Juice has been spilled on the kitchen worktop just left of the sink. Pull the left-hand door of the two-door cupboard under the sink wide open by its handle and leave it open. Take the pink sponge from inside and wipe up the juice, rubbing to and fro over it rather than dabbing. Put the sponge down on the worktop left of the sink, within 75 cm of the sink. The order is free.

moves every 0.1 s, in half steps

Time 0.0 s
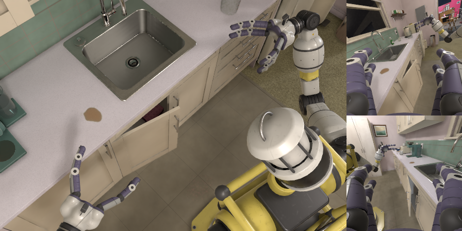C562 R596795496412507454454502589202t529383735i529616735m471616735r471384735e703886476 L447800352540507591586533460202t529617735i529383734m471383734r471617734e455898237

Rt500501500i500499500m500499500r500501500 Lt500499500i500501500m500501500r500499500
R500504500501500498500t500512500i500488500m500488500r500512500 L502506505498500499500t500488500i500512500m500512500r500488500
R499514497501502496500 L508512513494500500500i500512500m500512500r500488500
R497526497505504493500t500510500i500489500m500489500r500511500 L516524527489500501500t500489500i500511500m500511500r500489500
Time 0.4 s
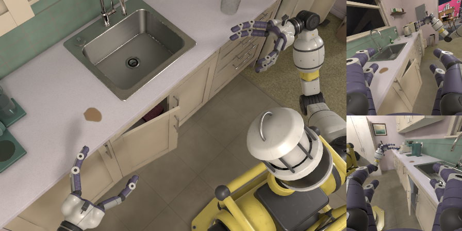C562 R596797496411509455455502589185t529395735i529605735m471605735r471395735e703886476 L448802354540509591586531459185t529606735i529395735m471395735r471605735e455897236

R498538495505506491500t500506499i500490499m500490499r500510499 L525534538483502500500t500494500i500511500m500511500r500489500
R496550494506510487500t500505500i500489500m500489500r500511500 L532546549479500499500t500495500i500511500m500511500r500489500
R494560492508512484500t500506500i500489500m500489500r500511500 L536554555475500500500t500495500i500511500m500511500r500489500
R495566490508512482500t500507500i500489500m500489500r500511500 L542560561472498501500t500493500i500511500m500511500r500489500
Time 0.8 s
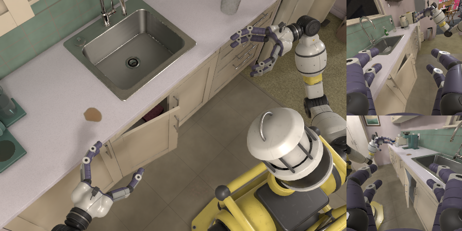C562 R594808495410519462461502592165t529402735i529592735m471592735r471408735e710888473 L455813364541523588585524454166t529598735i529407735m471407735r471593735e452892233

R494570492509512480500t500508500i500489500m500489500r500511500 L542560561472498501500t500492500i500511500m500511500r500489500
R494574492509512480500t500508500i500489500m500489500r500511500 L543560559475496500500t500492500i500511500m500511500r500489500e469446474
R494572492508512482500t500509500i500489500m500489500r500511500 L541560559477496500500t500492500i500511500m500511500r500489500
R495574490507512481500t500509500i500495500m500495500r500504500e533512480 L544560557477494500500t500492500i500512500m500512500r500488500
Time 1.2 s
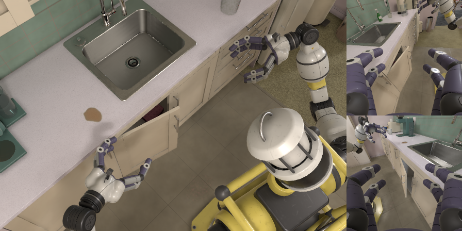C562 R593824494410533471470501595140t529413735i529579735m471579735r471421735e718890470 L464826377540539583586516452142t529588735i529421735m471421735r471579735e445881228

R494574492507514481500t500509500i500496500m500496500r500504500e531510479 L545560560477492500500t500491500i500512500m500512500r500488500
R493574489505514480500t500509500i500497500m500497500r500503500e533510480 L545562558477492500500t500491500i500512500m500512500r500488500
R493572489504514482500t500501500i500494500m500494500r500506500e532508481 L544562556478492501500t500490500i500512500m500512500r500488500
R493570491503512484500t500510500i500478499m500478499r500521499e527510482 L543560553481492500500t500490500i500512500m500512500r500488500
